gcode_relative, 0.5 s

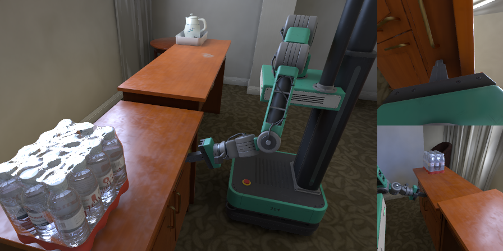R 453 451 615, 90 0 -44, 44 0 90, 0. Camera 267 1168 1228, 19 -83 -52, -97 -24 3

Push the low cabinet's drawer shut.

G91 G1 X6.4 Y0.6 Z0.1
